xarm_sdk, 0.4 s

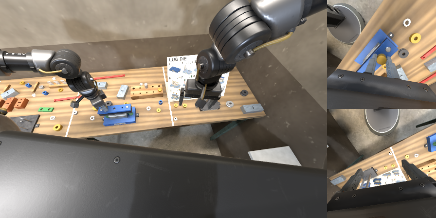R 375 -96 298, 0 0 -100, 0 100 0, 110. L 388 379 147, -1 1 -100, 74 68 0, 26. Base. Camera 115 8 701, 48 6 -88, 12 -99 0
right.set_servo_cartesian([374.5, -95.7, 297.7, -180.0, -0.1, 180.0])
right.set_gripper_position(850)
left.set_servo_cartesian([388.3, 379.1, 146.8, 180.0, -0.5, 132.6])
left.set_gripper_position(204)
base.move(0.0, 0.0, 0.0)

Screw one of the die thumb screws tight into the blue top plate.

right.set_servo_cartesian([374.4, -95.8, 297.8, -180.0, 0.0, 180.0])
left.set_servo_cartesian([388.2, 379.2, 146.6, 180.0, -0.5, 83.1])
left.set_gripper_position(3)
base.move(-0.3, 0.0, 0.0)
